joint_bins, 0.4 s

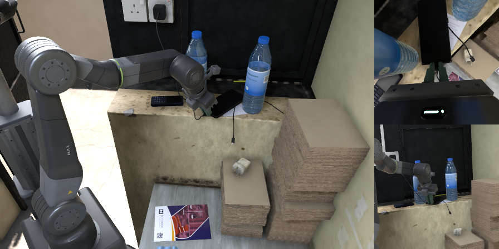R joints -92 19 80 5 54 -3, 89 543 398, -9 44 -89, 100 7 -7, 10. Torso joints 472. Camera 680 -18 1013, -60 48 -64, 63 78 -1

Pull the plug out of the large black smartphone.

140 141 108 150 153 102 0 128
